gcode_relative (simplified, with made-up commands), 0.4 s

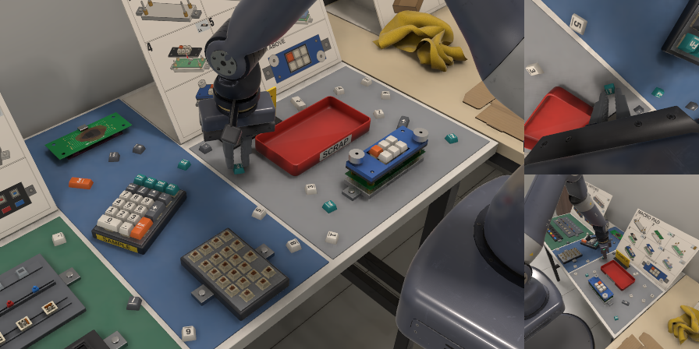R 530 44 829, 10 -7 -99, 58 81 0, 15. Base. Camera -10 604 1477, 49 -57 -66, -76 -65 0

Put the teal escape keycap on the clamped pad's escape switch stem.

G91 G1 X-25.7 Y47.7 Z34.2 A0.0 B-0.1 C-16.4 S10.8
